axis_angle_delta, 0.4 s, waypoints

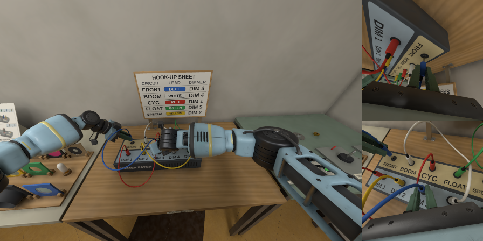R 575 72 123, 54 31 -79, 50 -87 0, 15. L 662 242 124, 25 -57 -78, 92 39 1, 14. Base. Camera 161 -7 600, 80 -7 -60, -8 -100 0

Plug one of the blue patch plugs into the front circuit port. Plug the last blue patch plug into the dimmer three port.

right position: 0.0 0.0 -1.1; rotation: -0.71 0.61 -0.37 0.1; gripper: 0.0
left position: 0.0 0.0 -1.1; rotation: 0.94 0.34 0.08 0.2; gripper: 0.0
base: 0.0 0.0 0.0
